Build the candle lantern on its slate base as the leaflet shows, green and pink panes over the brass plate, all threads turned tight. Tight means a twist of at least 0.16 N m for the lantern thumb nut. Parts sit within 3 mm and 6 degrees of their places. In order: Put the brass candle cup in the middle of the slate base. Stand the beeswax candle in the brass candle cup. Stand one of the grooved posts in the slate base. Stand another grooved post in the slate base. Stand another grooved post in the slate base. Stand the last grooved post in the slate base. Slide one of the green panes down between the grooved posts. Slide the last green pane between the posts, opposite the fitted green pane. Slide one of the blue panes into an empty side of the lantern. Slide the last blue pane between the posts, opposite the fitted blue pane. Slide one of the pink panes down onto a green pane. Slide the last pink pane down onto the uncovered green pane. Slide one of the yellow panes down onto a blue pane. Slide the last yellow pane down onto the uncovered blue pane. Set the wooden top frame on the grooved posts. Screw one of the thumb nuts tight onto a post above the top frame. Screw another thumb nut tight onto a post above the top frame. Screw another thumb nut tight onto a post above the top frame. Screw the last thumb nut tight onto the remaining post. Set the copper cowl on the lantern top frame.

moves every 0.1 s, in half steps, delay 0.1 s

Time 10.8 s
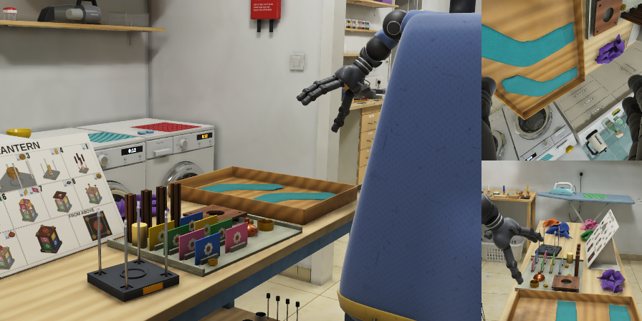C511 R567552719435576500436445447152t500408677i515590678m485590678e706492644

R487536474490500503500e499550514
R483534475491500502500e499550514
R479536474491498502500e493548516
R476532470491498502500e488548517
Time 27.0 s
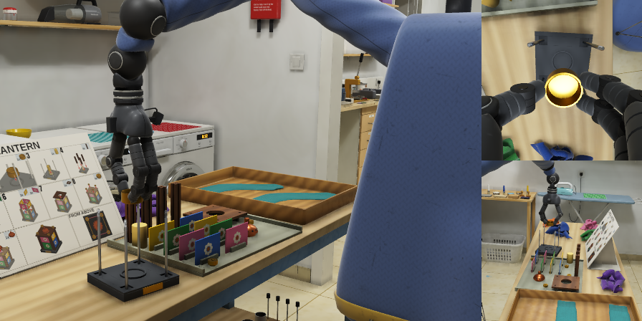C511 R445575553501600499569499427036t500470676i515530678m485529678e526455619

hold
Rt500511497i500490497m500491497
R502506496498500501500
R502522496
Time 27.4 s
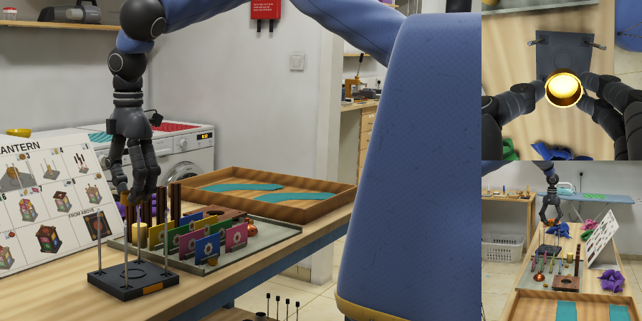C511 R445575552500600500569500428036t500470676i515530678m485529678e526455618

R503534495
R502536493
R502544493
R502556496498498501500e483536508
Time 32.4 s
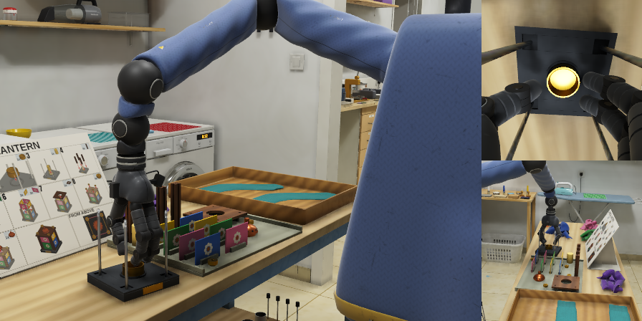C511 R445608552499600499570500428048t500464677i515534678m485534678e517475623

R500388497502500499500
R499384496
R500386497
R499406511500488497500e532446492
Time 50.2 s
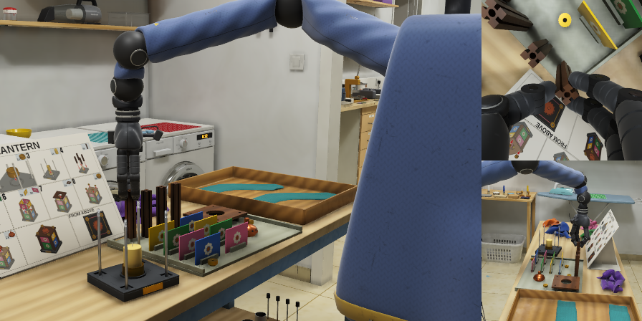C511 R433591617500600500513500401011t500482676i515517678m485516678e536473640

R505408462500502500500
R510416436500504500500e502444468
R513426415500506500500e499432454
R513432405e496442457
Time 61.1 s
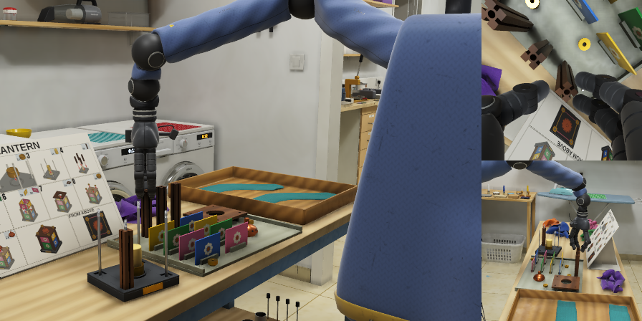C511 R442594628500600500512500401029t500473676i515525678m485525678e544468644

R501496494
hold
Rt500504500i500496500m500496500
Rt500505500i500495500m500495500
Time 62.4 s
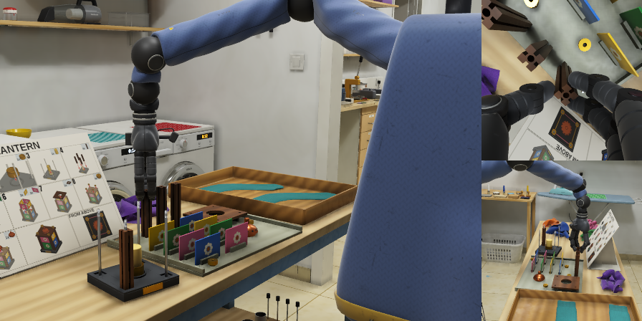C511 R442595628500600500513500401013t500481676i515517678m485517677e544469644

R500478497t500510496
R500456497
R500432490i500492497
R498418478500502500500e505460481
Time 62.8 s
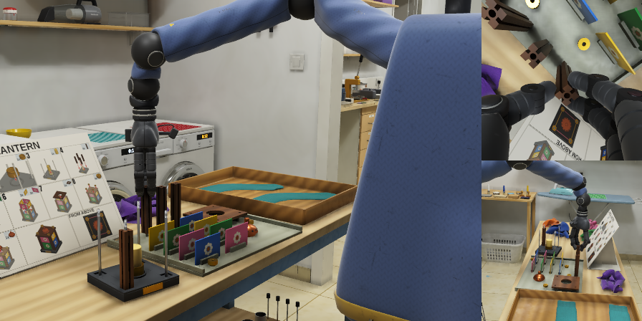C511 R442591628500600500513500401012t500482676i515517678m485517678e545467644

R491418451500504500500
R487428423500504500500
R483440406499504498500
R482448401499506498500
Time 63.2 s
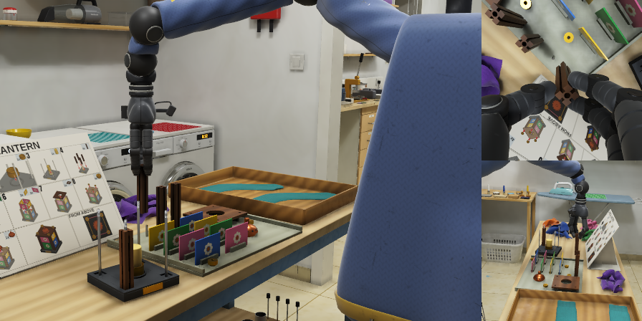C511 R440575619499600500511500401012t500482676i515517678m485517678e545458639

R484452400499506498500e470478460
R484454400497506500500e472478459
R484454397497504500500
R482456399498506501500
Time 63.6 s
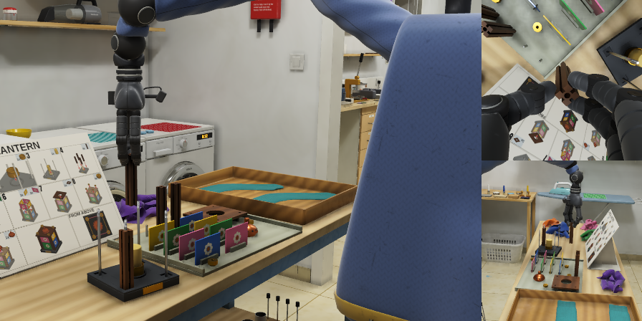C511 R437565599500600499507499400012t500482676i515517678m485517678e540453631

R481454397498506501500e470468444
R482456399499506498500e472454430
R484456397499504498500e470464434
R484460397498504501500e469482448
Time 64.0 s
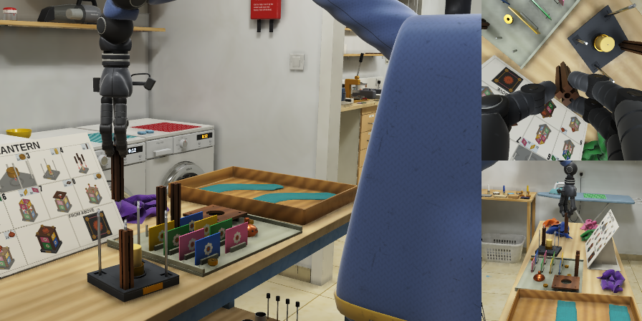C511 R433556578500600498503498400012t500482676i515517678m485517678e534445619

R483468403498506501500e468494454
R484480413e466502458
R490502436497504500500e470512475
R495518463
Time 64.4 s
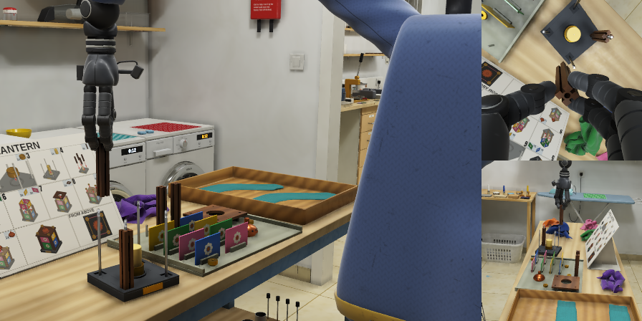C511 R429550558499600498499498400012t500482676i515517678m485517678e528442608

R499518486
R501506494
hold
hold
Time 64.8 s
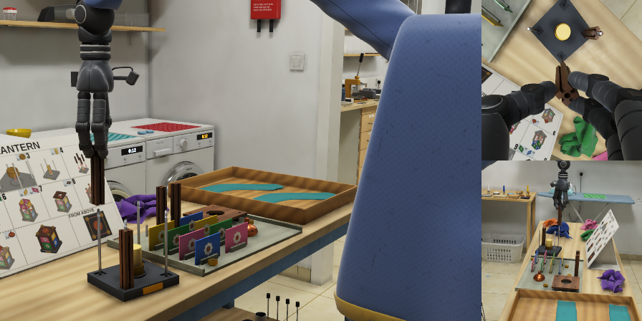C511 R429553554500600497498497400012t500482676i515517678m485517678e526444607

hold
R497502497
R497506497500500497500
R497508497
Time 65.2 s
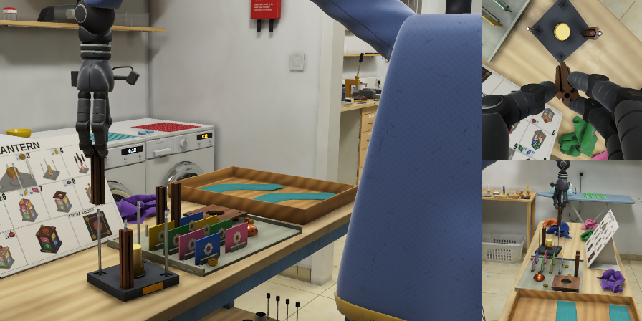C511 R429553553499600497498497400012t500482676i515517678m485517678e525444607

R500508497
R500506497
R502506499
R500508497
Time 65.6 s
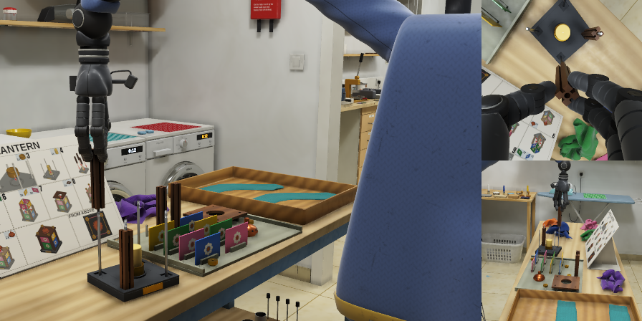C511 R428555553501600497498497400012t500482676i515517678m485517678e524445607

R500508497
R501508494
R502506496
R502504496
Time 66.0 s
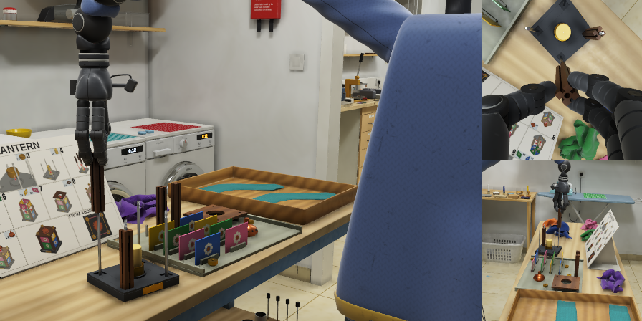C511 R428557554501600497498497400012t500482676i515517678m485517678e524447607

hold
hold
hold
R500514497
R500532497
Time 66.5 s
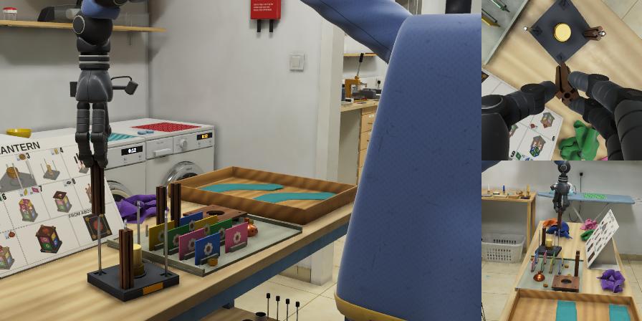C511 R428558553501600497498497400012t500482676i515517678m485517678e523447608

R500550497
R500558497e482534509
R500564497e481536508
R500566497
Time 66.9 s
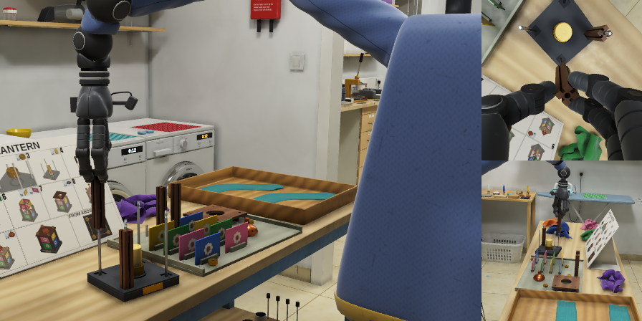C511 R428567553501600497498497400012t500482676i515517678m485517678e521452609

R502566496
R502566499
R502562499
R500558497
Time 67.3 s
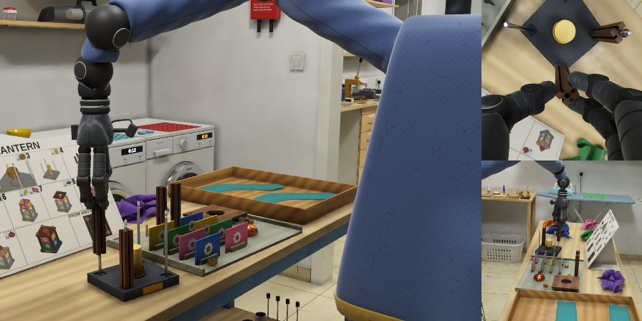C511 R428582553501600497498497400012t500482676i515517678m485517678e517461611

R500544497e487526503
R502530496
R502512496
hold
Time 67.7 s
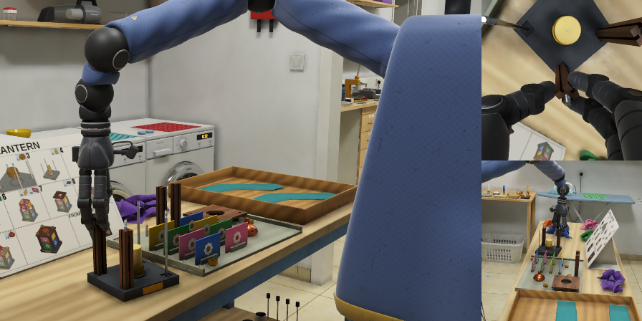C511 R428591554501600497498497400012t500482676i515517678m485517678e514466612

hold
Rt500507497i500493497m500494498
Rt500502499i500498499m500498499
Rt500499500i500501500m500501500
Rt500498500i500502500m500502500
Rt500497500i500504500m500504500
Rt500496500i500505500m500504500
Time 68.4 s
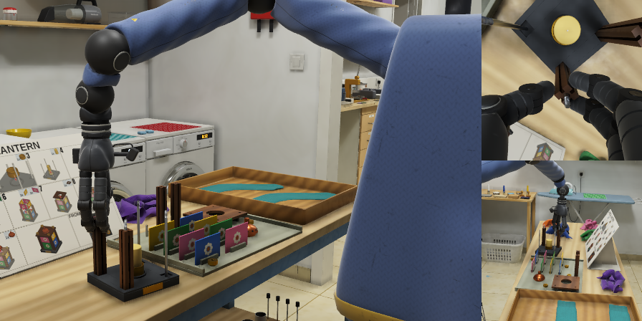C511 R428592553501600497498497400016t500480676i515518678m485518678e514466613

Rt500494500i500506500m500506500
Rt500496500
hold
hold
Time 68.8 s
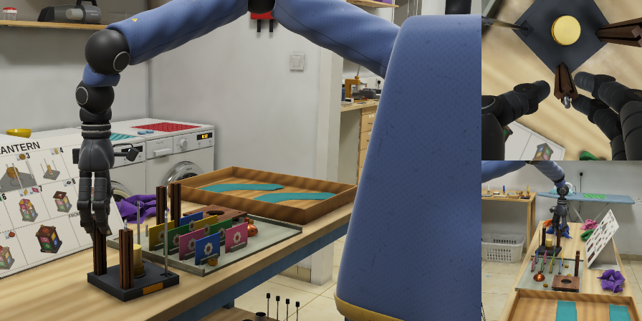C511 R428592553501600497498497400026t500475676i515524678m485523678e514466613

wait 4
R500494497
R500480497
R500460497
R502434499
R504418505
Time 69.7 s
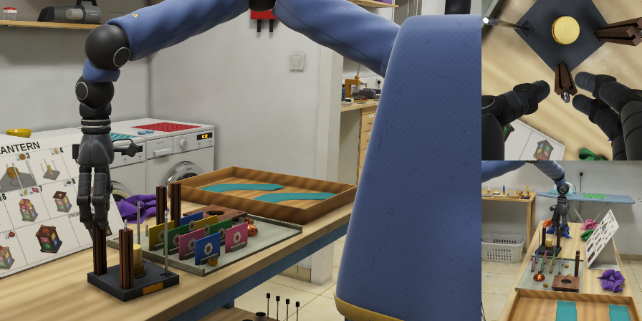C511 R428589553501600497498497400028t500474676i515524678m485525678e515464612

R510428535500498500500e532458508
R517450569502496499500
R524476594502496499500
R528494601502496499500
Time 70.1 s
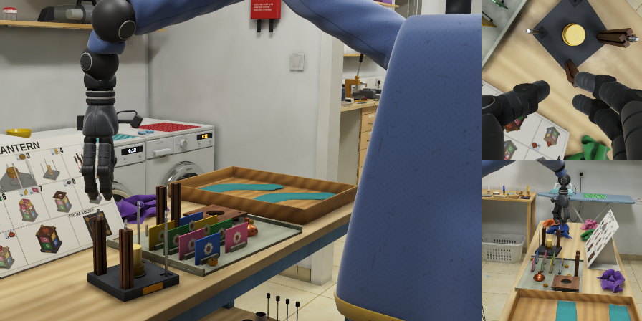C511 R430576558500600497499497400028t500474676i515525678m485525678e523455615

R528504601502494499500e545500549
R528506598e544500544
R528506598503496500500e544502544
R529506600503496500500e544504544
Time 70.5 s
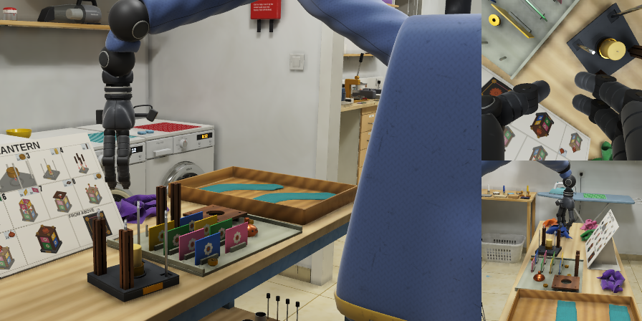C511 R436575582501600497503497400028t500474676i515525678m485525678e532455625

R528506601503496500500e541506541
R526508600503496500500e537508537
R526508600503494500500e539508535
R526506600e538508534
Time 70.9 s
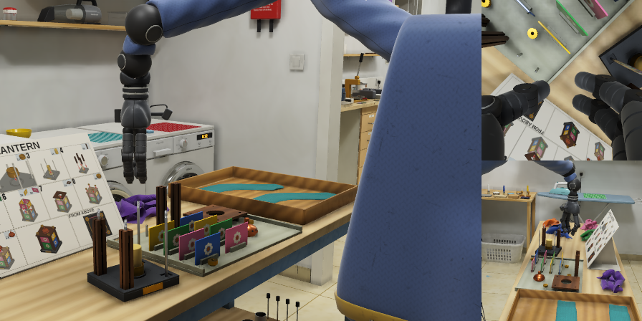C511 R441577604500600499506498400028t500474676i515525678m485525678e542455634

R528508601503496500500e536508532
R527510597503496500500e531510529
R524518591503496500500e528526534
R522524578503496500500e522546544
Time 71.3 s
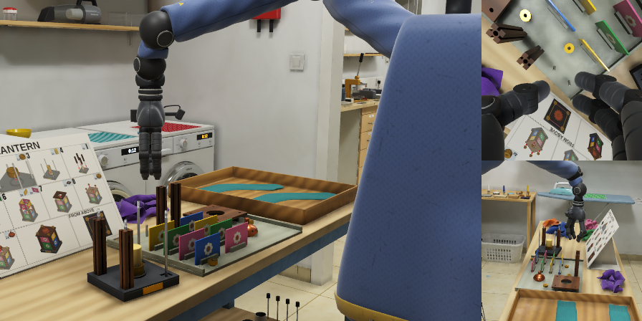C511 R446579623500600499509499400028t500474676i515525678m485525678e551456641

R516530554e512548537
R508528529
R503518507
R502502499
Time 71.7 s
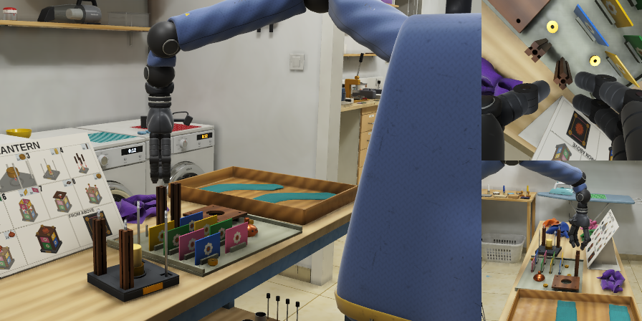C511 R450586638500600500511500401028t500474676i515525678m485525678e555463648

hold
R500496497500498500500
hold
R500498497500500500500
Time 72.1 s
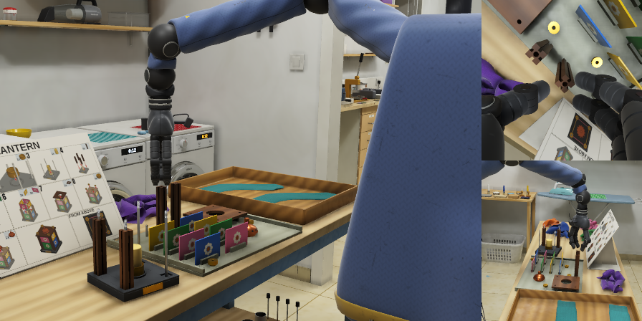C511 R450586639500600500512500401028t500474676i515525678m485525678e555464648

R500500497
R500514497
R500528497
R500536497500498500500
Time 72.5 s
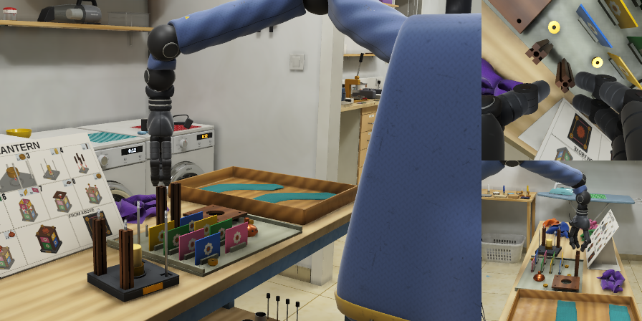C511 R450587639500600500512500401028t500474676i515525678m485525678e554465649

R500534497
R500520497
R500504497
hold
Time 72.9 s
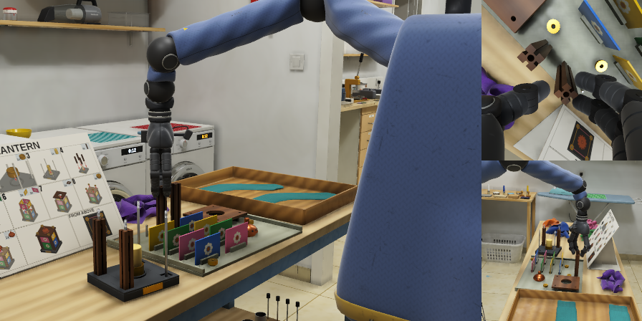C511 R450595639500600500513500401028t500474676i515525678m485525678e553469650

hold
Rt500503500i500496500m500497500
R500498497m500496500
Rt500504500i500496500
